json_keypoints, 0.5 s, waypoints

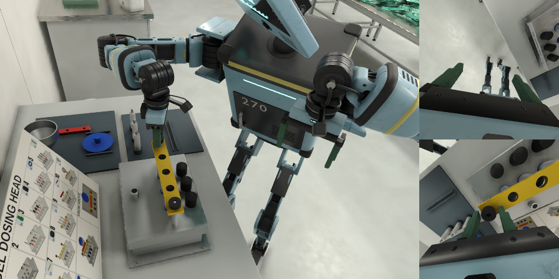R 409 -226 991, 1 1 -100, 86 51 1, 41. L 361 175 1122, -1 0 -100, 0 -100 0, 110. Base. Camera 964 227 1612, -67 -34 -65, -51 85 8
{"right": {"points": [407.6, -227.1, 1111.1, 382.2, -241.2, 990.7, 434.8, -210.4, 991.5]}, "left": {"points": [362.0, 175.3, 1242.3, 361.1, 110.5, 1122.2, 360.9, 240.5, 1122.4]}, "base": [0.0, 0.0, 0.000]}

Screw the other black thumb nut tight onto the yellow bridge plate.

{"right": {"points": [407.4, -227.0, 1111.0, 410.5, -256.4, 990.7, 405.7, -195.6, 991.2]}, "left": {"points": [361.9, 175.3, 1242.0, 362.1, 110.3, 1122.0, 361.8, 240.3, 1122.0]}, "base": [-0.1, 0.1, 0.000]}
